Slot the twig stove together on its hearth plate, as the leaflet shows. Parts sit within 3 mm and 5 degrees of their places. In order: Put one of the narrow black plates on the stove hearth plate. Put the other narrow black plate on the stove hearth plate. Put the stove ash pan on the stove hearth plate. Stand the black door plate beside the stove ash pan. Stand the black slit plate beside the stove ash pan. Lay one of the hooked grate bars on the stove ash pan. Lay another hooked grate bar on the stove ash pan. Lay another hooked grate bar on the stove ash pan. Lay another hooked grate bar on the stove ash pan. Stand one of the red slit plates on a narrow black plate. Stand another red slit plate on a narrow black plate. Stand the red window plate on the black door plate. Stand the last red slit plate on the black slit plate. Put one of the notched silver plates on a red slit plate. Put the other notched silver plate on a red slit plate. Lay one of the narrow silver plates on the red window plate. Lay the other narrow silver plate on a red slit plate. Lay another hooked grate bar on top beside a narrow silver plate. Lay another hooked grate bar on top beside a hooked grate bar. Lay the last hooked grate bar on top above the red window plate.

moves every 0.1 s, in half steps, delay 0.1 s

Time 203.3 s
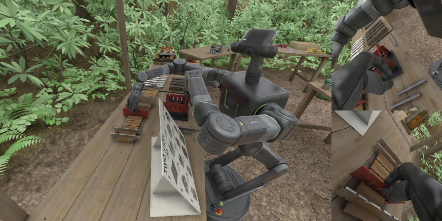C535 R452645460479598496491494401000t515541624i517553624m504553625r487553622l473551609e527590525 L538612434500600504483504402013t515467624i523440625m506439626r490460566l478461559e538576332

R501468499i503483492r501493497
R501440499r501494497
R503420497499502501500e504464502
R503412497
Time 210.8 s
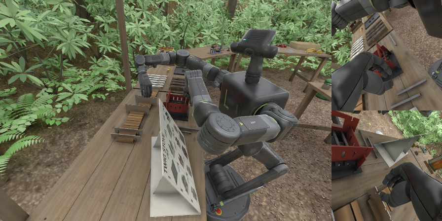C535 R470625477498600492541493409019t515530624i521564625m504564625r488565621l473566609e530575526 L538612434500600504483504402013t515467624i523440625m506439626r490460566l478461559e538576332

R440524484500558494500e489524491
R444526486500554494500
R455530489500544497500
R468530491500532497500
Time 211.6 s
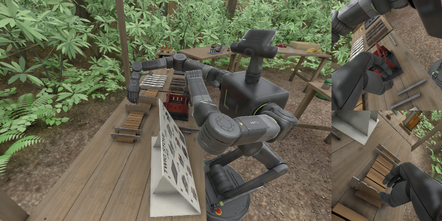C535 R453634473500600493489493401019t515530624i521564625m504564625r488565621l473566609e526581522 L538612434500600504483504402013t515467624i523440625m506439626r490460566l478461559e538576332

hold
R504516499t500505500i500495500m500496500r500495500l500495500
R504536499
R504550499i500494500m500496500r500495500l500495500
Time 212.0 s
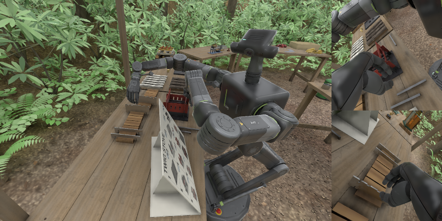C535 R453636473500600493489493401015t515532624i521562626m504562625r488562622l473564609e526582523 L538612434500600504483504402013t515467624i523440625m506439626r490460566l478461559e538576332

R501544499t500504500i500494500m500495500r500495500l500495500
R501534499t500504500i500494500r500495500l500495500
R503522497i500494500m500495500r500495500l500495500
R503508497t500504500i500494499m500495500r500495500l500495500
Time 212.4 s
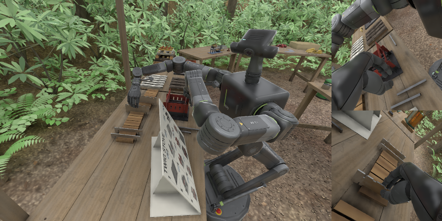C535 R453644473500600493489493401004t515537624i521555626m504557625r488556622l473558609e526586523 L538612434500600504483504402013t515467624i523440625m506439626r490460566l478461559e538576332

Rt500504500m500495500r500496500
R503498500500502500500t500501500i500498499m501500500r500496500l500496500
Rt501514495i499492497m500498499r500498499l500496500
Rt503527488i499485494m501495497r500496498
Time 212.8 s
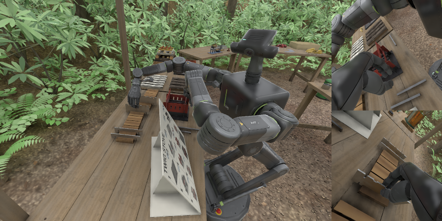C535 R453645473499600493489493401001t515537625i521552626m504553625r488552622l473553609e526587523 L538612434500600504483504402013t515467624i523440625m506439626r490460566l478461559e538576332

Rt505535481i498481491m500492496r501495498l500498499
R503494497r501495498l501497499
R503490497t504535481i496480490m500492496
R503480497
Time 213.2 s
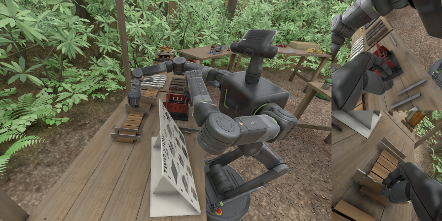C535 R453645473500600493489493401000t516539624i523551625m504552624r488552622l473551609e526587523 L538612434500600504483504402013t515467624i523440625m506439626r490460566l478461559e538576332

R501468499
R501442499
R501422499
R503412497
